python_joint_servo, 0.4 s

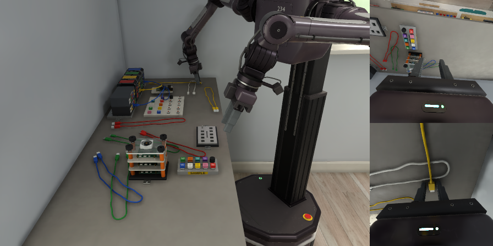R joints 42 102 -99 83 -47 20 -68, 123 -617 14, -19 15 -97, -61 -79 0, 27. L joints 93 65 -88 100 -72 -1 97, 555 293 249, 34 -17 -93, 47 88 1, 40. Torso joints 782. Base. Camera 989 882 640, -40 -79 -47, -88 47 -3
right.servo_j([0.727, 1.777, -1.730, 1.450, -0.820, 0.354, -1.193])
right.gripper.move(0.027)
left.servo_j([1.618, 1.141, -1.532, 1.747, -1.262, -0.019, 1.687])
left.gripper.move(0.040)
torso.move(0.782)
base.move(0.000, 0.000, 0.000)

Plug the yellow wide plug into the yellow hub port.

right.servo_j([0.726, 1.775, -1.734, 1.451, -0.814, 0.351, -1.190])
right.gripper.move(0.000)
left.servo_j([1.619, 1.141, -1.532, 1.748, -1.263, -0.019, 1.688])
